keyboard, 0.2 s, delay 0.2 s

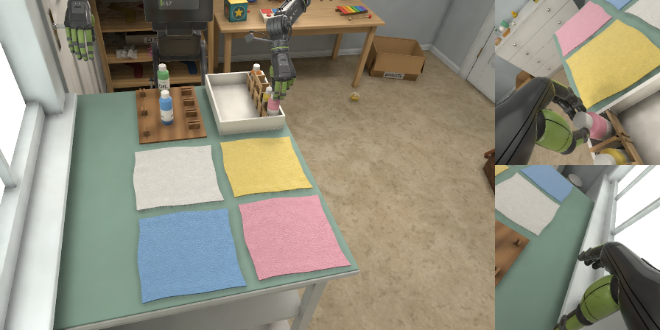R -455 620 1127, 0 100 0, 18 0 -98, 96, tips 15 -12 123, 21 106 124, 4 106 125, -13 107 122, -28 104 102. L 153 748 1119, 0 100 0, -24 0 97, 18, tips 15 -30 124, 24 -65 126, 6 -62 125, -10 -43 56, -22 -42 51. Base. Camera 1682, 5 70 71, 100 -7 0

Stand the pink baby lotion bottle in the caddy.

L> f1 x15
